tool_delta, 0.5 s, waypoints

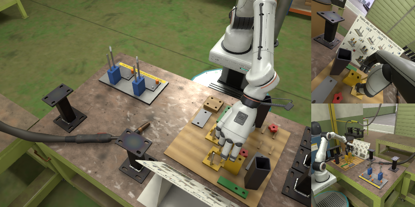R 258 834 481, 0 100 1, -62 1 -78, 50, tips 21 31 177, 34 102 178, 9 102 178, -14 57 93, -30 55 85. Base. Camera 981, -4 76 65, 100 5 0

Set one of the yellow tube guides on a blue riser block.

R510505513499501497500t500500500r500500500l500500500 B500500500
